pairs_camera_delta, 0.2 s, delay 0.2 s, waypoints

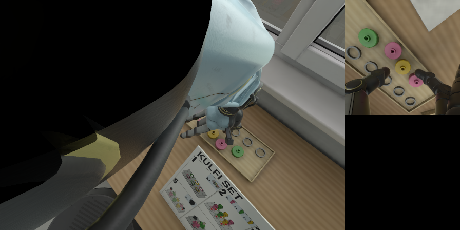R 167 57 673, 2 44 90, -100 -1 2, 58, tips 0 -42 175, 30 125 157, 0 40 178, -30 125 157. Base. Camera 689, -2 -44 -90

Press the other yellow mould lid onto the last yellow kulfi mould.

position x=-2 y=+10 z=+22 grip=-9 thumb thumb_x=+0 thumb_y=+4 thumb_z=+0 index index_x=+0 index_y=+0 index_z=+0 middle middle_x=+0 middle_y=-5 middle_z=+0 ring ring_x=+0 ring_y=-1 ring_z=+1 | base forward=+0 left=+0 turn_left=+0.0
